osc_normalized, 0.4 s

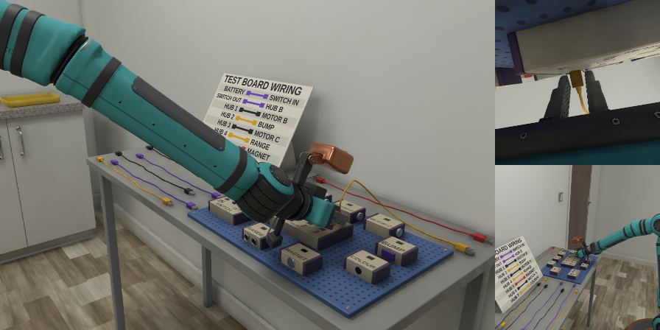R 560 -620 813, 77 -44 -46, 50 87 0, 22. Camera -285 -760 1199, 88 35 -31, 37 -93 0

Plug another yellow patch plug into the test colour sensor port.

[-0.111, 0.059, 0.294, -0.012, 0.043, 0.025, 0.61]
